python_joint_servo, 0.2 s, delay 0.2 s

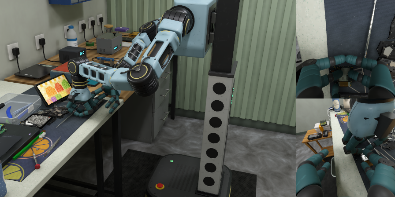R joints 62 -17 -109 66 29 -15 139, 349 342 784, 15 85 -50, 97 -22 -8, 80, tips 19 -48 131, 19 48 131, -19 48 131, -19 -48 131. L joints 7 56 -16 103 -127 92 23, 414 392 746, 0 5 -100, 100 6 1, 0, tips 19 7 108, 19 -7 108, -19 -13 108, -19 13 108. Torso joints 638. Camera -221 1430 1363, 29 -87 -41, -95 -32 1
right.servo_j([1.083, -0.295, -1.894, 1.144, 0.511, -0.255, 2.430])
right.gripper.move(0.080)
right.move_thumb(0.019, -0.048, 0.131)
right.move_index(0.019, 0.048, 0.131)
right.move_middle(-0.019, 0.048, 0.131)
right.move_ring(-0.019, -0.048, 0.131)
left.servo_j([0.131, 0.984, -0.280, 1.795, -2.209, 1.604, 0.399])
left.gripper.move(0.000)
left.move_thumb(0.019, 0.007, 0.108)
left.move_index(0.019, -0.007, 0.108)
left.move_middle(-0.019, -0.013, 0.108)
left.move_ring(-0.019, 0.013, 0.108)
torso.move(0.638)

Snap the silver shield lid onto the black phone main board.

right.servo_j([1.088, -0.294, -1.897, 1.145, 0.519, -0.255, 2.432])
right.move_index(0.019, 0.049, 0.131)
right.move_middle(-0.019, 0.050, 0.131)
left.servo_j([0.132, 0.980, -0.275, 1.800, -2.215, 1.617, 0.400])
left.move_thumb(0.019, 0.006, 0.108)
left.move_index(0.019, -0.006, 0.108)
left.move_middle(-0.019, -0.010, 0.108)
left.move_ring(-0.019, 0.010, 0.107)
torso.move(0.637)
